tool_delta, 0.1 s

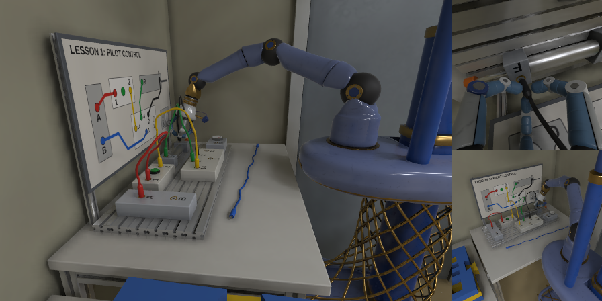R -208 296 1052, -35 92 -15, -68 -36 -64, 18, tips 0 -17 131, 15 8 132, -15 8 132. Base. Camera 378, 0 32 95, 100 1 0

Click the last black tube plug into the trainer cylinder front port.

R500500500500500500495t500504502i496499501m503499501 B500500500
